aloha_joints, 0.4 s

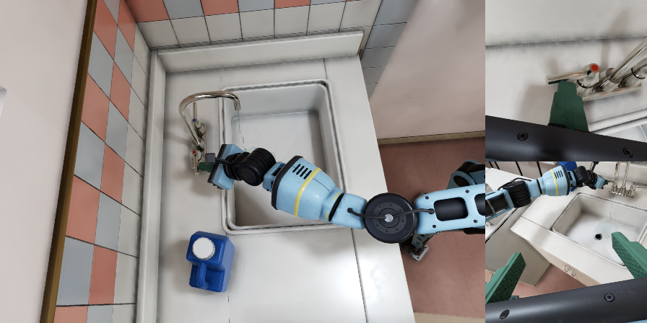R joints 80 -13 -16 92 69 -110 166, 427 90 1306, -5 82 -58, 100 3 -4, 110. L joints 64 51 -50 44 -134 30 29, 638 670 919, 70 36 -62, 47 -89 0, 0. Torso joints 499. Camera 260 772 1827, 32 -19 -93, -68 -73 -8
[1.110, 0.898, -0.875, 0.771, -2.344, 0.525, 0.505, 0.00, 1.405, -0.233, -0.282, 1.608, 1.205, -1.912, 2.896, 1.00, 0.499]

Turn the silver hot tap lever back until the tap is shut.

[1.146, 0.862, -0.878, 0.671, -2.292, 0.497, 0.417, 0.00, 1.406, -0.234, -0.283, 1.603, 1.203, -1.910, 2.893, 1.00, 0.499]
